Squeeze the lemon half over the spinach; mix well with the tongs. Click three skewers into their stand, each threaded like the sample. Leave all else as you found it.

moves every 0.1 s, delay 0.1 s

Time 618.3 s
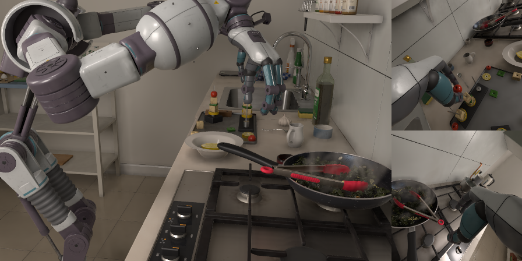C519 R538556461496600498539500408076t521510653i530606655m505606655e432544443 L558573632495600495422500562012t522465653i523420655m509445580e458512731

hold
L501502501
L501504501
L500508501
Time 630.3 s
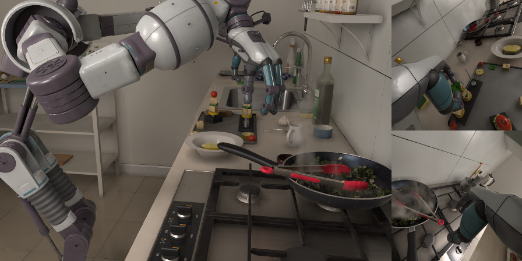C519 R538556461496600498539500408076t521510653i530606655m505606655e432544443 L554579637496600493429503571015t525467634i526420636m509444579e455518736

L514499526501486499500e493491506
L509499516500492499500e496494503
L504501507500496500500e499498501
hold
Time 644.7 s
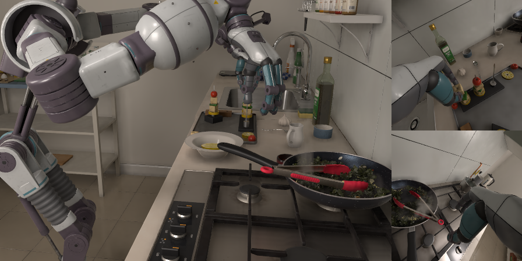C519 R538556461496600498539500408076t521510653i530606655m505606655e432544443 L560589649496598483403500525011t521463653i523419655m509445579e451516739

L500511500t500501500i500499500
L499503500
Li500499500
L500500500t500501500i500499500
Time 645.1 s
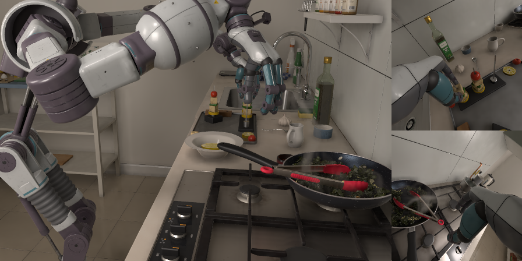C519 R538556461496600498539500408076t521510653i530606655m505606655e432543443 L560594649496598483403500525013t522464653i523417655m509445579e451518739

Lt500503500i500497500
hold
Lt500503500m500500502
L500496500t500503500m500501507
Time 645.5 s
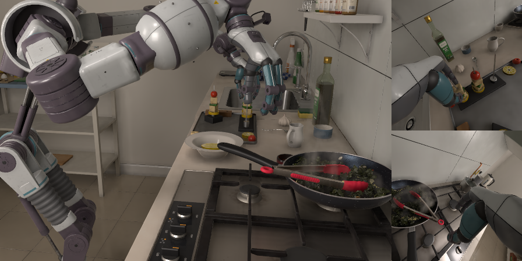C519 R539556461496600498539500408076t521510653i530606655m505606655e432543443 L560594649496598483403500525017t521467653i523414655m509445579e451517739

L500489500t500505500i499497500m500502509
L500477500i499498500m500501509
L500462499m500500506
L499455495e499479498
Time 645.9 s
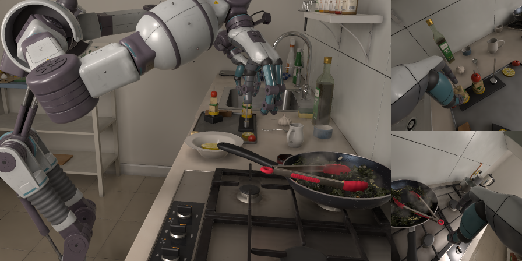C519 R539556461496600498539500408076t521510653i530606655m505606655e432543443 L560588649496598483403500525022t521471653i522412655m509447589e450514740

L499461485m500499502e503477493
L498476471m500499502
L498492457
L498503447e524495472
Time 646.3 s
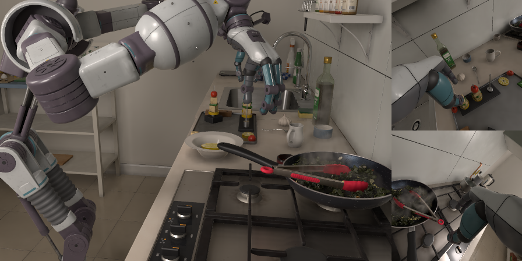C519 R538555461496600498539500408076t521510653i530606655m505606655e432544443 L559573641496598483403501525023t521472653i522412655m509446592e454508735

L498509443e526497468
L497507442500500500500e525498467
L496508442e525498464
L496508443e524499463
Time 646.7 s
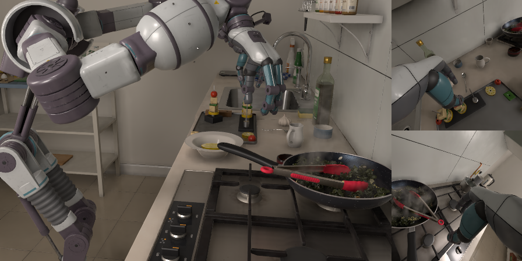C519 R539556461496600498539500408076t521510653i530606655m505606655e432544443 L558576620496598483403500525023t521472653i522412655m509446593e462507724

L497508443e523501462
L497509444e522501460
L497510445e520502460
L497514450e518506462
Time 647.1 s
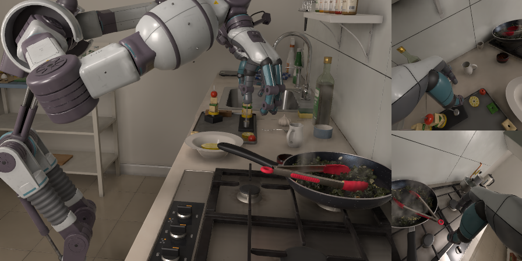C519 R538556461496600498539500408076t521510653i530606655m505606655e432544443 L557580596495598483403500525023t521472653i522412655m509446593e472507708

L498526463e515516470
L499537478e511522480
L500546491e507526490
L500547499e504527496
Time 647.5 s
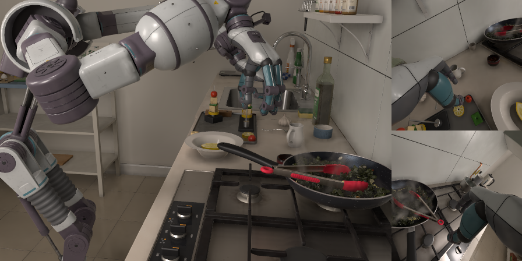C519 R538556461496600498539500408076t521510653i530606655m505606655e432544443 L556592579495599484403500525023t521472653i522412655m509446593e479515694

L499537501e502521499
L500521500
L499510499
hold
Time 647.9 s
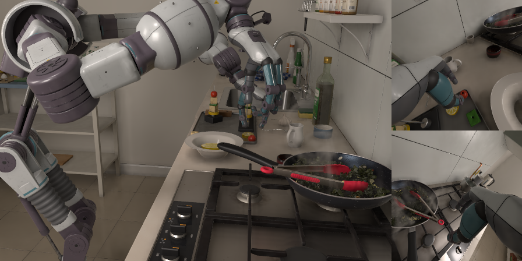C519 R539556461496600498539500408076t521510653i530606655m505606655e432544443 L556605579496598483403500525023t521472653i522412655m509446593e480521693

hold
hold
hold
L500512498
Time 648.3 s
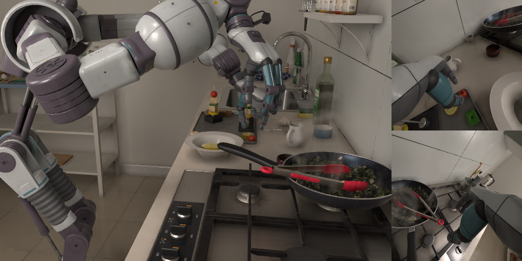C519 R538556461496600498539500408076t521510653i530606655m505606655e432544443 L556606579496598483403500525023t521472653i522412655m509446593e480521693

L499522496
L499527496500500501500e502515494
L501521498t500498500i500503500e501511496
L500515500t500495500i501506500e501508498
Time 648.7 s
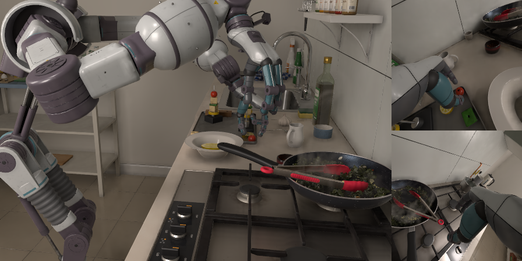C519 R538556461496600498539500408076t521510653i530606655m505606655e432544443 L556613578495598483403500525023t521472653i522412655m509446593e481526691

L499508501t500495500e500505500
L500501500t500495500i500501500e500501500
L500500500t500496500
Lt500496500
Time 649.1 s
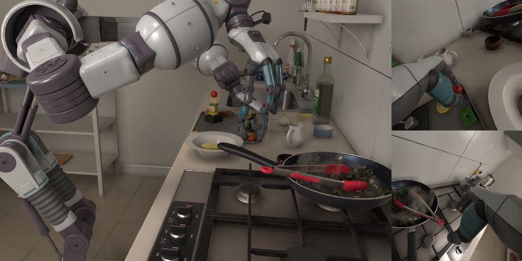C519 R538555461496600498539500408076t521510653i530606655m505606655e432544443 L556617577495598483403500525016t521466653i523415655m509445593e481528691

Lt500496500
Lt500499500
Lt500497499i501506499m500500499
Lt500494498i501509498m500500496
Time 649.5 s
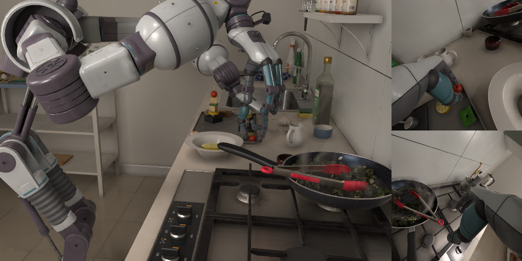C519 R538556461496600498539500408076t521510653i530606655m505606655e432544443 L556617577495598483403500525014t522464654i522414655m509445593e481528691

Lt501491498i502512498
L500499500t500492498i501510498m500500496
L500493500t500492498m500500496
L500483500m500500496
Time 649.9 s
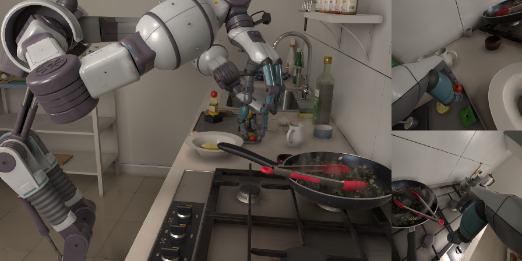C519 R538556461496600498539500408076t521510653i530606655m505606655e432544443 L556617577495598483403500525011t522463653i523417655m509445588e481527691

L500468500t500492498i501509498m500500496e498480504
L500455500m500500496e497470505
L499447500e496467505
L499445500m500500496e496469504
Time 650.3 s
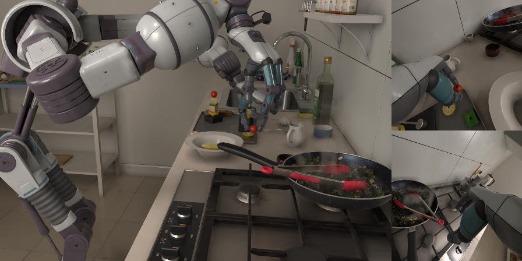C519 R539556461496600498539500408076t521510653i530606655m505606655e432543443 L556605578496598483403500525011t522463653i523418655m509445584e480520692

L500443501500501500500e495470505
L501448505500502500500e493472508
L502458516500504500500m500499498e491479515
L503471530500507501500e488490526
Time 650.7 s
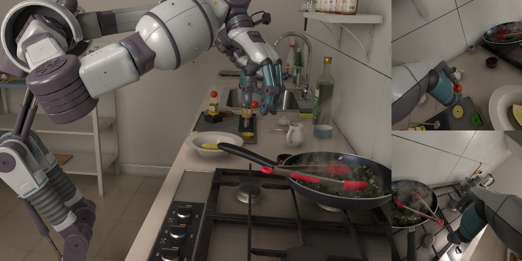C519 R538556461496600498539500408076t521510653i530606655m505606655e432543443 L556579579496598483404501527011t522463653i523418655m509445580e477505697

L503487544500511501500e484502538
L505495554500513500500e482509542
L505499559500514500500e481514542
L505500559500515501500e480518540
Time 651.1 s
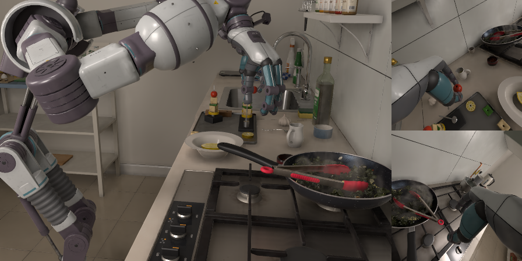C519 R538556461496600498539500408076t521510653i530606655m505606655e432543443 L557574598493599485409500542011t521463653i523418655m509444578e469508713

L505501558499515501500e481520536
L505501557499515501500e482522532
L504502558500515501500e483522528
L504500558500514500500e484520524
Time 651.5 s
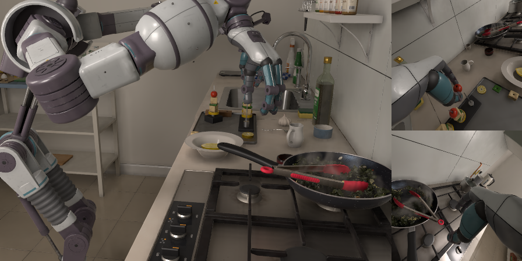C519 R538556461496600498539500408076t521510653i530606655m505606655e432544443 L559574619490598486419500558011t521463653i523418655m509444578e463514725

L505500556500514500500e486517519
L504501550500513501500e490515513
L503502538500510501500e495511507
L502502524501506501500
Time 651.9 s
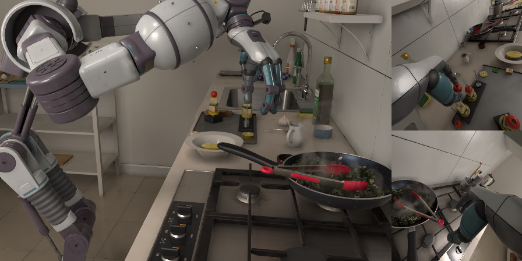C519 R538556461496600498539500408076t521510653i530606655m505606655e432544443 L560574645487598488433501575011t521463653i523418655m509444578e457523734

L501500511
L500501503
L500501500
hold
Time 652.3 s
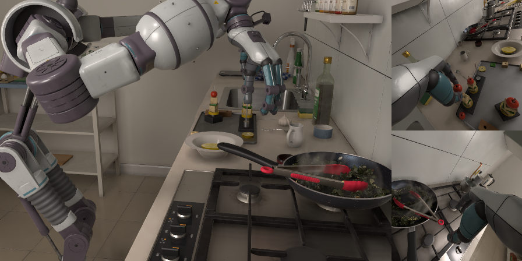C519 R538556461496600498539500408076t521510653i530606655m505606655e432543443 L560574649486598489436500577011t521463653i523418655m509444578e456523734

Lt501491498
hold
L500501500
L500502501
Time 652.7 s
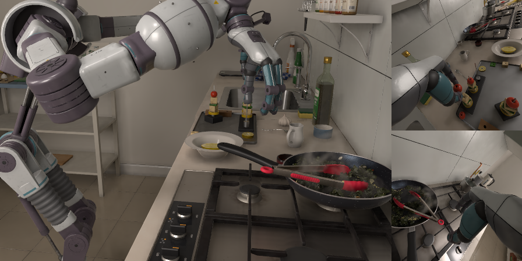C519 R538556461496600498539500408076t521510653i530606655m505606655e432543443 L560574649486598489436500577011t522462653i523418655m509444578e456523734

L500505502
L500508503
L500513502
L500518501
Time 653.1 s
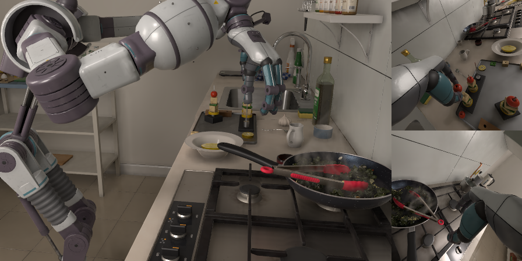C519 R538556461496600498539500408076t521510653i530606655m505606655e432543443 L560576650486598489436500577011t522462653i523418655m509444578e456524735

L500524500
L500531500e500513500
L500528501t501496499i501505499e500511500
L500517501t500499500i500499500e500506500
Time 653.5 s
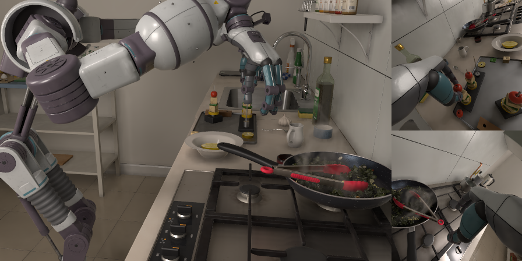C519 R538556461496600498539500408076t521510653i530606655m505606655e432544443 L560586650486598489436500577011t522462653i523418655m509444578e456529734

L500507501t500501500
hold
Lt500501500i500499500
Lt500501500
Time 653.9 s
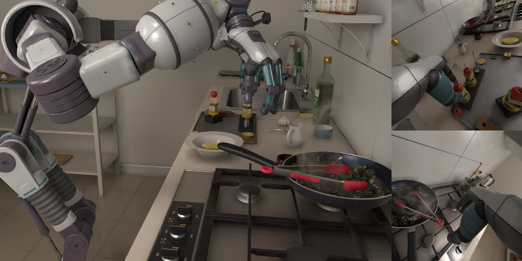C519 R538556461496600498539500408076t521510653i530606655m505606655e432544443 L560590650486598489436500577014t522464653i523416655m509444578e456531735

Lt500504500i500496500
hold
Lt500504500i500499500m500501504
L500497500t500503500m500502508
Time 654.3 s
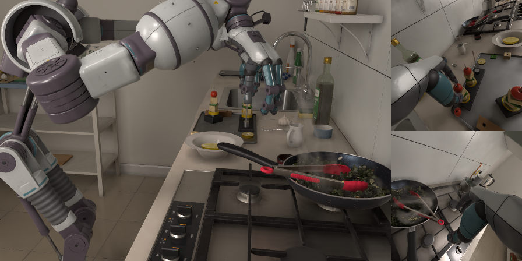C519 R538556461496600498539500408076t521510653i530606655m505606655e432544443 L560590650486598489436500577019t522467653i523412655m509444578e456531735

L500489500t499506500i499498500m500501510
L500479498500501500500t500509500i499494500m499501509
L499470492500503500500t500508500i499493500m499500506
L498468482500506500500e507485491
